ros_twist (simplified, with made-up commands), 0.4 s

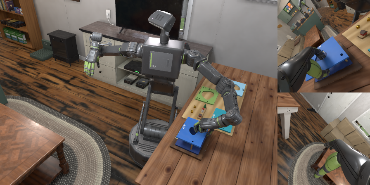R 300 -418 1089, 0 0 -100, 100 0 0, 96, tips 15 -12 123, 21 106 124, 4 106 125, -13 107 122, -28 104 102. L 519 344 927, -2 -9 -100, 24 97 -10, 42, tips 16 -22 124, 23 -79 126, 6 -79 125, -10 -43 56, -22 -42 51. Base. Camera 1463 194 1829, -79 -20 -58, -26 96 2

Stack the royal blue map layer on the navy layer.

right_twist: {linear: {x: 0.000, y: 0.000, z: 0.000}, angular: {x: 0.00, y: 0.00, z: 0.00}}
right_gripper: {position: 0.096}
right_thumb: {thumb_x: 0.000, thumb_y: 0.000, thumb_z: 0.000}
right_index: {index_x: 0.000, index_y: 0.000, index_z: 0.000}
right_middle: {middle_x: 0.000, middle_y: 0.000, middle_z: 0.000}
right_ring: {ring_x: 0.000, ring_y: 0.000, ring_z: 0.000}
right_little: {little_x: 0.000, little_y: 0.000, little_z: 0.000}
left_twist: {linear: {x: -0.003, y: 0.000, z: -0.013}, angular: {x: 0.00, y: 0.00, z: 0.00}}
left_gripper: {position: 0.027}
left_thumb: {thumb_x: 0.000, thumb_y: 0.000, thumb_z: 0.000}
left_index: {index_x: 0.000, index_y: 0.000, index_z: 0.000}
left_middle: {middle_x: 0.000, middle_y: 0.000, middle_z: 0.000}
left_ring: {ring_x: 0.000, ring_y: 0.000, ring_z: 0.000}
left_little: {little_x: 0.000, little_y: 0.000, little_z: 0.000}
cmd_vel: {linear: {x: 0.000, y: 0.000}, angular: {z: 0.000}}
